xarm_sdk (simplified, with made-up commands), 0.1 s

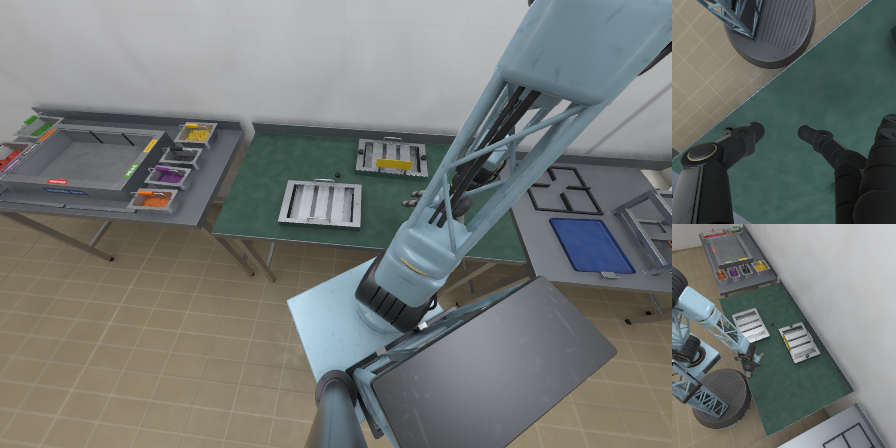R 224 -343 142, 1 1 -100, 95 31 1, 45, tips 0 -39 176, 30 124 158, 0 29 178, -30 125 157. Base. Camera 0 173 836, 46 -23 -86, -44 -90 0
arm.set_servo_cartesian([224.1, -343.2, 142.2, 179.3, -0.5, 107.9])
arm.set_gripper_position(249)
arm.move_thumb(0.0, -38.7, 175.7)
arm.move_index(30.3, 123.8, 157.8)
arm.move_middle(0.0, 29.2, 177.7)
arm.move_ring(-30.3, 124.5, 157.2)
base.move(0.0, 0.0, 0.0)

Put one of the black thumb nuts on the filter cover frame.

arm.set_servo_cartesian([183.6, -373.5, 137.1, 179.7, -0.2, 113.4])
arm.set_gripper_position(227)
arm.move_thumb(0.0, -35.7, 175.7)
arm.move_index(30.3, 124.7, 156.0)
arm.move_middle(0.0, 27.2, 177.7)
arm.move_ring(-30.3, 123.5, 157.2)
